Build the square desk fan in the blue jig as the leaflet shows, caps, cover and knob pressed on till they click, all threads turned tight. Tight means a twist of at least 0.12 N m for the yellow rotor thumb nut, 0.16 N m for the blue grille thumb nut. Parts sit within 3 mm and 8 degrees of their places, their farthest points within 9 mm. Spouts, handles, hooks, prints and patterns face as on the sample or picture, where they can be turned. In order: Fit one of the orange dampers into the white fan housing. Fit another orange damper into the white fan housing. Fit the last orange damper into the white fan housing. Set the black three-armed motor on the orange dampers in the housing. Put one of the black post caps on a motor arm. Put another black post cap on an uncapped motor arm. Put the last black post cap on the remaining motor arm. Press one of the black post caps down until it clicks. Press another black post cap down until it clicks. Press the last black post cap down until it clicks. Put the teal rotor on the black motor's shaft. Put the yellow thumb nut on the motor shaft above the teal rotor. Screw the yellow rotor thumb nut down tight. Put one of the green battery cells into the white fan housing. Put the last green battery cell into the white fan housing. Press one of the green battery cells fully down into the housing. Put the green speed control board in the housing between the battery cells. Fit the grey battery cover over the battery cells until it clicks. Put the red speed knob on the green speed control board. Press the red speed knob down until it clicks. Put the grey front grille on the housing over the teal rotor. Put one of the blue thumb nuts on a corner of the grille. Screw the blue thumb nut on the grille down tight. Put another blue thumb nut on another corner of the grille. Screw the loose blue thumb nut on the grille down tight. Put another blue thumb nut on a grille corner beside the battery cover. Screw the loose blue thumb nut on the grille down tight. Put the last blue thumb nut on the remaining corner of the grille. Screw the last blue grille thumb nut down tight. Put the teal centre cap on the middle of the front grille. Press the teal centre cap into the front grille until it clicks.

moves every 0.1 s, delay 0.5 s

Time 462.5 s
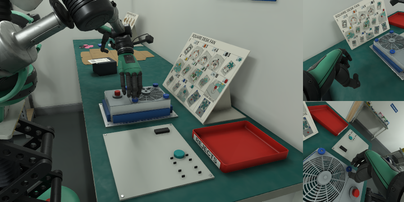C525 R486585448501600501534501406024t515528624i521567625m504567625r487567622l472568609e464510394 L457570525507595470402500478031t516485607i516422607m506457574r490460566l478461559e351543561

Rt500484502i499518503m501484486r501488493l502496499
Rt500470501i496531500m501479469r502477476l505480488
Rt500467498i495531497m501482460r502475457l507470469
Rt500476496i496520495m501494467r502488458l505478458
Ri498509497m501499482r501497472l502492468
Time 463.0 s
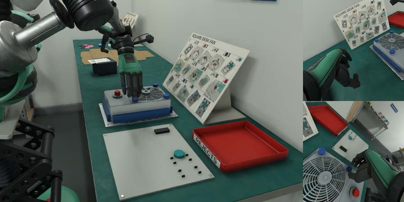C525 R486585448500600501534501406024t515527624i521567625m504566625r487567622l472568609e464510394 L457570526507595470402500478031t516485607i516422607m506457574r490460566l478461559e351543561

Rm501500493r500500491l500500482
Rm500500497r500500498
Rr500500498l500500496
hold
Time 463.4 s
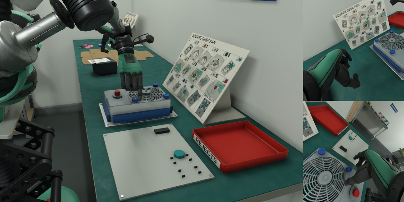C525 R486585448500600501534501406065t515493624i516602625m506543582r490539579l479538579e464510394 L457570526507595470402500478031t516485607i516422607m506457574r490460566l478461559e351543561

Rt500502501i500498501r500500497
R502499496t500512502i500487502
R505499491t500516501i499482497
R510499482t500514498
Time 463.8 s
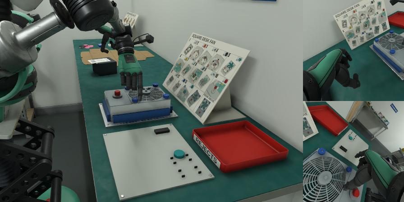C525 R486586448500600501534501406071t515488623i515606623m506543575r490540569l479539561e464510394 L457570526507595470402500478031t516485607i516422607m506457574r490460566l478461559e351543561

R516499472t500509493i500489488
R523501462500499500500t500510487i501489486e500498467
R528506455t501510485i501493490e499500463
R530512451500499500500t500505491i501497494e499504461
R530518450500499500500t500503496i500501500e500510462
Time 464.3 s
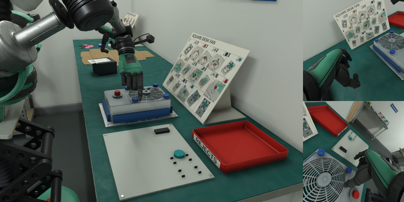C525 R487585447500600501534501406054t515499625i515592625m506544575r490540566l479539560e464510392 L457570526507595470402500478031t516485607i516422607m506457574r490460566l478461559e351543561

R530522451t500504500i501497499m500500499r500500499l500501499e500513465
R530525451500499500500t500502498i500499499r500501500l500501500e501522463
R530526452500498499500t500504499i500497499r500500499l500500499e501530462
R529526453t501510497i501491497m500500497r500500497l501500498e500534464
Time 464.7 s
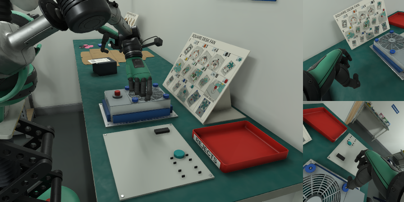C525 R497587430500600501535501406031t516514610i516577609m506544575r490540566l479539560e465511376 L457570525507595470402500478031t516485607i516422607m506457574r490460566l478461559e351543561

R526523457t500501499i500499499m500500501r500500501l501500500e498531469
R521518464t500497499i499503500m500500501l500500501e497523477
R514513475t500494500r500500502e497519485
R509509485499499500500e498514490
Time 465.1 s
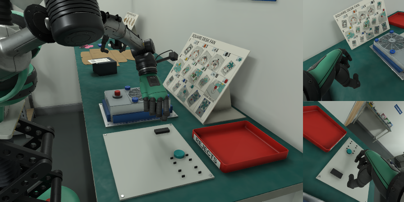C525 R509596410499600502537502407027t516518608i516576608m506544574r490540566l478539559e465519360 L457570526507595470402500478031t516485607i516422607m506457574r490460566l478461559e351543561

R505503493
R502501497
hold
hold
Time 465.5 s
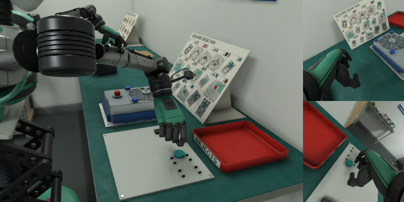C525 R519605394500600502538502408025t516519606i516575607m506544574r490540566l479539559e463529350 L457570525507595470402500478031t516485607i516422607m506457574r490460566l478461559e351544561

hold
hold
R499500500
R499502501
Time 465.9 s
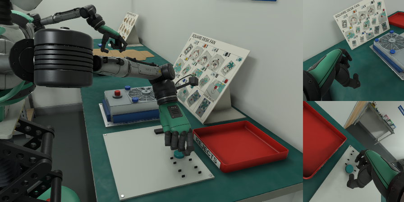C525 R521606391500600502539502408027t516518606i516576607m506544574r490540566l478539559e463531349 L457570525507595470402500478031t516485607i516422607m506457574r490460566l478461559e351543561

R500505501
R500508501
R500511501
R500512500
R500511500
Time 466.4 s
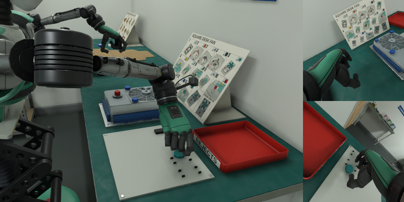C525 R521606391500600502539502408027t516518606i516576607m506544574r490540566l478539559e463531349 L457570525507595470402500478031t516485607i516422607m506457574r490460566l478461559e351543561

R500508500
hold
R500502500
R500501500i500501501
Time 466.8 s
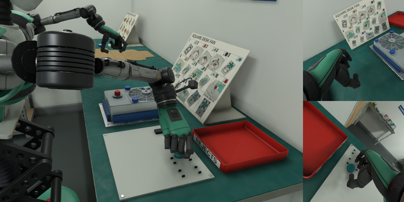C525 R521610392500600502539502408027t516518606i516576607m506544574r490540566l478539559e464532350 L457570526507595470402500478031t516485607i516422607m506457574r490460566l478461559e351543561

hold
hold
Rt501505500i501496501
hold
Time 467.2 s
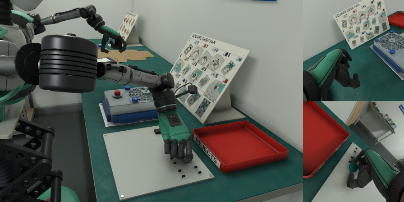C525 R521613392500600501539501408027t516518606i516576607m506544574r490540566l478539559e465534351 L457570526507595470402500478031t516485607i516422607m506457574r490460566l478461559e351543561

Ri500496501
Rt500502500i500495501
hold
Rt500501500i501495500
Rt500503500i500495500
Ri500498500
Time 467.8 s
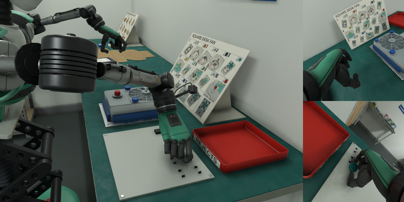C525 R521613392500600501539501408022t517522606i517573607m506544574r490540566l478539559e465534351 L457570525507595470402500478031t516485607i516422607m506457574r490460566l478461559e351543561

Rt500501500
Rt500502499i500497499m500500497r500500497l501500498
R499500500t500503499
R499498500t501505499i501495499m500500497r500500497l501501497
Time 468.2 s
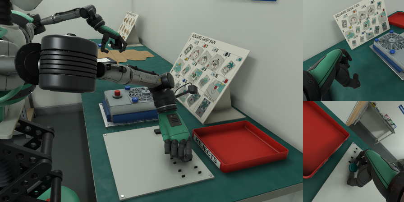C525 R521613392500600501539501408018t517523606i517569607m506544574r490540566l478539559e465534351 L457570525507595470402500478031t516485607i516422607m506457574r490460566l478461559e351543561

R499494501m500500497r500500497
R499489504500498500500t500502499m500500497r500500497l500500498
R496483511500495500500i500497499m500500497r500500497l500500498
R492479521500490500500r500501498
R488478535500484500500t500501499e501487507
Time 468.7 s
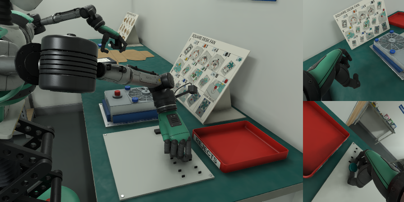C525 R521613392500600502539501408016t517525606i517567607m506544571r490540564l479539558e465534351 L457570526507595470402500478031t516485607i516422607m506457574r490460566l478461559e351543561

R484478547500478500500e503485513
R481479555500475500500e505485517
R479478559501473500500e505486521
R478480560501473500500e505486523
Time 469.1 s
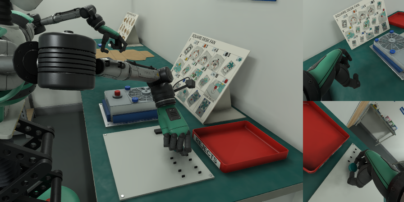C525 R519607396500600502545502411015t517525607i517567608m506544567r490540560l479540555e464532350 L457570525507595470402500478031t516485607i516422607m506457574r490460566l478461559e351543561

R479479560501472500500
R479481560500472500500
R479483561500472500500e505492529
R480487560500472500500t500502499i501496499e504492531
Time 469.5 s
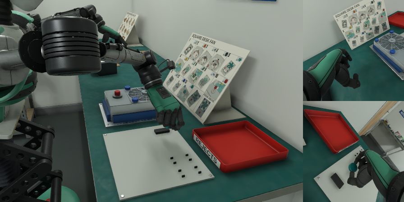C525 R512598417499600501572501431015t517525606i517567608m506544567r491541560l479540554e466526357 L457570526507595470402500478031t516485607i516422607m506457574r490460566l478461559e351543561

R481491558501473500500e503494530
R483495550501477500500e502496526
R486500540501481500500t499502499r499501499l500501499
R491503527501487500500i500495498m500501498
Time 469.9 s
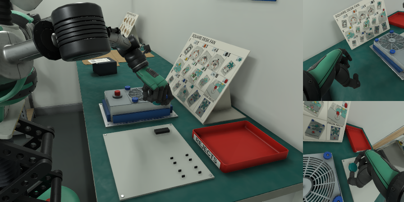C525 R505591438499600501591501459015t517525606i517567608m506544567r491541560l479540554e467522365 L457570525507595470402500478031t516485607i516422607m506457574r490460566l478461559e351543561

R496505514501493500500t500503499i501494498r499501498l500501498
R498504505i501495498m500501498r500501498
Rt500501499i501496499r500501499
R500500500i500497499m500499501r500500501l501499501
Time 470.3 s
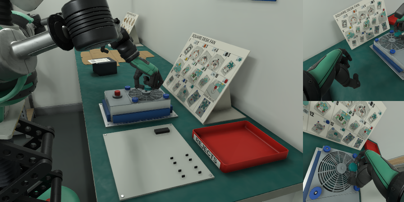C525 R497588461499600500600501494015t517525606i518567608m506544567r491541560l479540554e469519378 L457570526507595470402500478031t516485607i516422607m506457574r490460566l478461559e351543561

Rm500499502r500499502
Rl500499502
hold
hold
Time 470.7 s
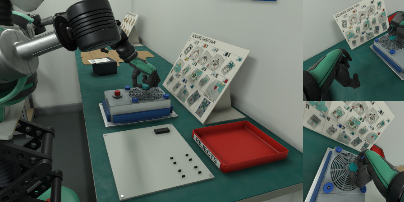C525 R495590466499600501600501503016t517525607i518567608m506545565r490542558l478541552e470521382 L457570525507595470402500478031t516485607i516422607m506457574r490460566l478461559e351543561

hold
R501500499
R501502498
R501504498
R501506499
R500506500
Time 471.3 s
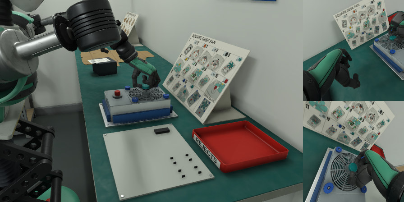C525 R495590466499600501600501503015t517525606i517567608m506544567r490541560l478540554e470521382 L457570526507595470402500478031t516485607i516422607m506457574r490460566l478461559e351543561

R500505500
R500503500
hold
hold
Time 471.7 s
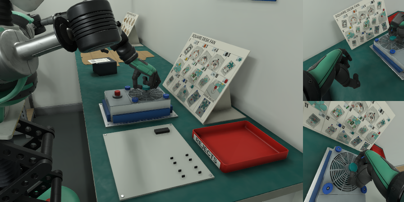C525 R496592466499600501600501503015t517525606i517567608m506544567r490541560l478540554e470521381 L457570526507595470402500478031t516485607i516422607m506457574r490460566l478461559e351543561

hold
R500498500
R500495500
R500492500
